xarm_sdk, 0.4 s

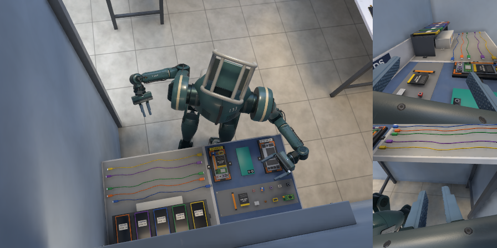R 109 -390 950, 76 40 -51, 52 -85 12, 24. L 349 320 1000, 55 -83 -7, -80 -50 -35, 110. Base. Camera 690 -162 2515, -33 0 -94, -13 99 5
right.set_servo_cartesian([109.0, -390.4, 949.9, 167.3, -58.3, 42.5])
right.set_gripper_position(189)
left.set_servo_cartesian([348.9, 320.2, 1000.3, -101.3, -69.2, -136.0])
left.set_gripper_position(850)
base.move(0.0, 0.0, 0.0)

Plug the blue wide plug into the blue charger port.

right.set_servo_cartesian([178.4, -357.3, 979.0, 131.5, -57.5, 96.7])
left.set_servo_cartesian([349.0, 320.2, 1000.3, -101.3, -69.1, -136.0])
base.move(0.0, -0.1, 0.0)
